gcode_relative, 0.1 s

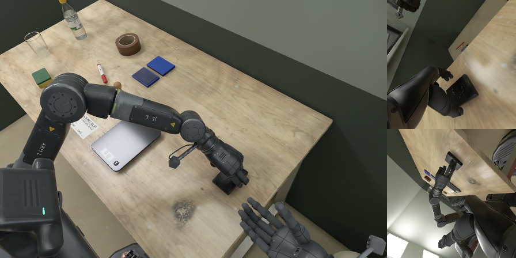R 432 -285 267, 1 84 54, 0 54 -84, 96, tips 15 -8 124, 21 103 125, 4 102 125, -13 103 121, -28 99 105. L 525 -118 46, 24 1 -97, 0 100 1, 80, tips 15 1 124, 24 -94 126, 6 -94 125, -10 -41 65, -22 -39 59. Camera 242 -351 799, 36 47 -81, 69 -71 -11

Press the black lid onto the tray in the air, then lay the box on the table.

T2 G91 G1 X-3.8 Y6.8 Z17.7 A0.0 B0.0 C0.0 S79.9
